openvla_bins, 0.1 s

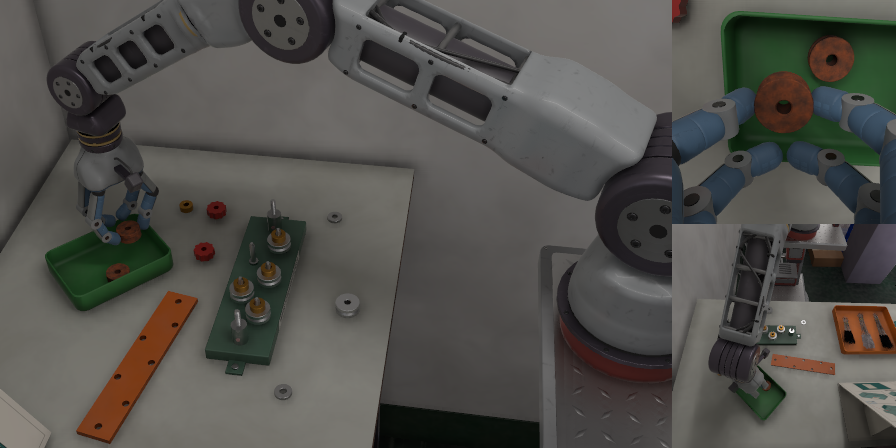R -320 -2 1355, 3 75 66, -75 45 -48, 30, tips 19 -23 146, 18 23 146, -18 9 142, -18 -9 142. Base. Camera 972, -2 -74 -67

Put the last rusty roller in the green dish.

124 129 130 128 130 130 31 128 128 128 128 128 128 128 128 128 128 128 128 128 128 128
